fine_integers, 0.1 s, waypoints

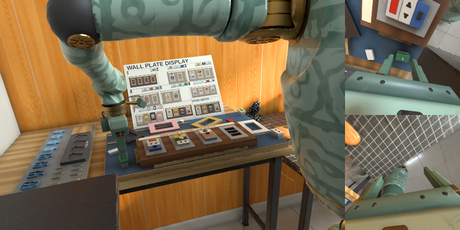R 465 -242 113, 0 0 -100, 0 -100 0, 110. L 179 605 69, 0 0 -100, -90 -45 0, 48. Base. Camera -437 348 408, 93 14 -34, 12 -99 -8
46509,-24164,11341,31403,21,10,11000,17886,60478,6936,26696,-16529,6,4766,0,0,0

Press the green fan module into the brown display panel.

46544,-24234,11255,31400,22,15,11000,17816,60505,5165,26809,-16350,-43,4766,-40,-36,-4
